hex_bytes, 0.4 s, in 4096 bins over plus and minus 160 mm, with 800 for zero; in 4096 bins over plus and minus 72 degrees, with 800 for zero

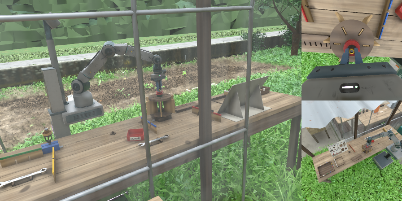R 28 417 1660, 0 100 1, -79 1 -62, 16. Base. Camera 1464, -3 29 96, 100 9 0

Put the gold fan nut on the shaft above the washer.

8027E98047F77FFDBAFFF800800800
